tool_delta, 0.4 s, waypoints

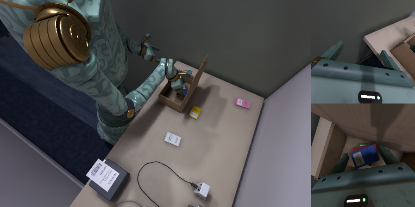R 167 719 502, 54 84 -2, -2 -1 -100, 91. L 34 695 742, 82 53 23, 28 -1 -96, 110. Base. Camera 765, 0 87 49, 100 -1 0

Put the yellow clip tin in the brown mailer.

R507505444501501501500 L500500500 B500500500
